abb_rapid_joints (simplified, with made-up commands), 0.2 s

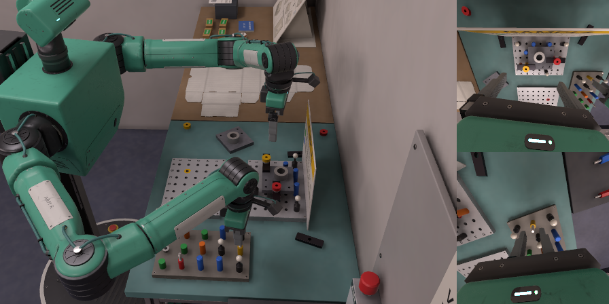R joints 89 44 -87 98 -91 93 -126, 613 -226 956, 0 0 -100, 0 -100 0, 28. L joints 88 16 -63 78 82 -116 59, 651 68 1098, 0 0 -100, 0 -100 0, 110. Torso joints 592. Camera 790 -939 1886, -20 72 -66, 97 24 -3
T_ROB_R: MoveAbsJ [89.1,43.7,-86.6,97.6,-90.5,92.6,-126.0], v10, fine, tool0;
T_ROB_R: g_MoveTo 28.1;
T_ROB_L: MoveAbsJ [88.3,16.4,-62.7,78.0,82.1,-115.8,59.4], v10, fine, tool0;
T_ROB_L: g_MoveTo 110.0;
Set_torso [592.4];

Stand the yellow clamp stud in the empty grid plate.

T_ROB_R: MoveAbsJ [88.0,43.7,-87.1,97.6,-91.5,91.5,-126.1], v80, fine, tool0;
